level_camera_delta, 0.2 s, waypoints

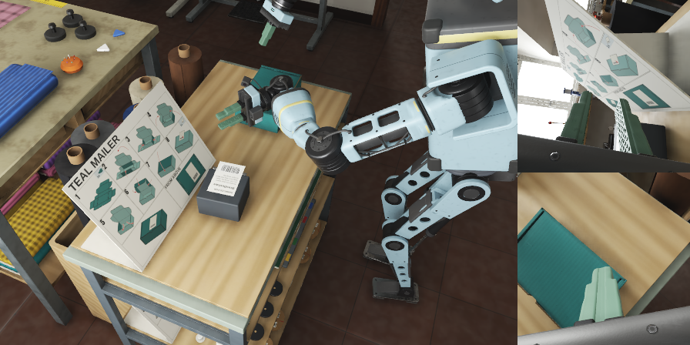R 15 878 1354, -43 87 -25, -50 0 86, 0. L -107 909 1001, -84 10 -52, 9 99 5, 29. Base. Camera 1895, 0 75 66, 100 0 0

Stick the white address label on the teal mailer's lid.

R502499502500500500500 L502499501500500500500 B471473542
